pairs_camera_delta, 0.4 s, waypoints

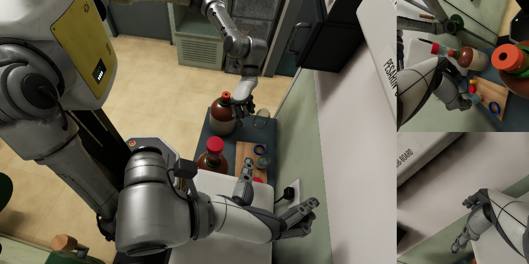R 143 91 348, 63 -39 67, 73 59 -35, 104, tips 9 -10 133, 25 112 135, 7 113 135, -11 113 131. L 181 -60 729, 38 74 56, 65 -64 40, 37, tips 13 -14 134, 16 -88 135, 7 -47 80, -11 -44 71. Base. Camera 1474, -2 -53 -85

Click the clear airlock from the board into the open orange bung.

R: position x=+0 y=+1 z=+0 rotation rx=+0.0 ry=+0.1 rz=-0.1 | L: position x=+77 y=+138 z=+8 rotation rx=-2.0 ry=+1.1 rz=-3.5 grip=+1 thumb thumb_x=+0 thumb_y=+1 thumb_z=+0 index index_x=-1 index_y=-1 index_z=+0 middle middle_x=+0 middle_y=+0 middle_z=+0 ring ring_x=+0 ring_y=+0 ring_z=+0 | base forward=+0 left=+0 turn_left=+0.0
